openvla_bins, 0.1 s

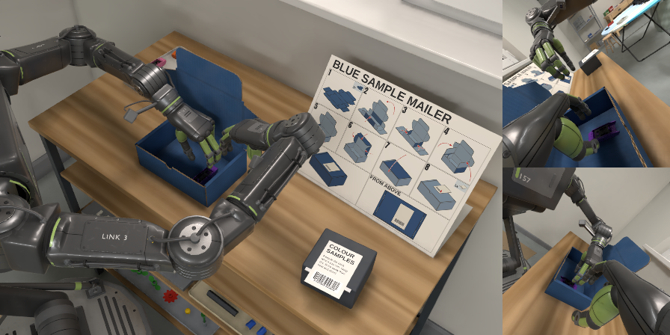R -26 -17 1168, -20 54 82, -71 -65 26, 60, tips 15 9 124, 24 84 125, 6 84 125, -10 40 66, -22 39 60. L -120 -21 1291, 19 75 63, -82 -22 52, 45, tips 16 -16 124, 25 -77 125, 7 -76 125, -10 -41 58, -21 -39 53. Base. Camera 999, 0 -68 -73

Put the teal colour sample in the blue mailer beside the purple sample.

128 128 128 128 128 128 159 128 128 128 128 128 128 128 128 128 128 128 128 128 128 128 119 115 124 128 122 124 129 128 127 128 128 128 128 128 128 128 128 128 128 128 128 128 128 128 128
